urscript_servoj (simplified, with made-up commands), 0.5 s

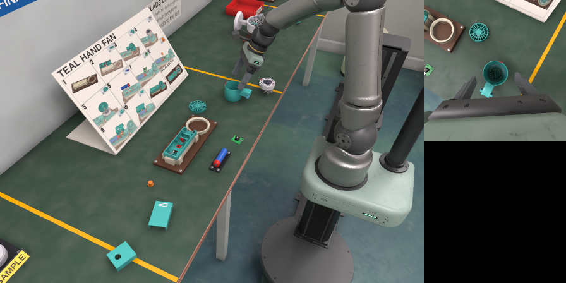R joints 118 10 -3 119 33 46 -87, -117 -428 81, 24 -35 -91, -83 -56 0, 87. Torso joints 466. Base. Camera 880 -61 775, -65 -31 -69, -43 90 0
servoj([2.0672, 0.1722, -0.0477, 2.0688, 0.5809, 0.7961, -1.5213])
rq_move(54)
set_torso([0.466])
set_base([0.000, 0.000, 0.0000])

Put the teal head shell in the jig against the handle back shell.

servoj([2.0550, 0.2098, -0.0386, 2.0812, 0.6085, 0.7444, -1.5427])
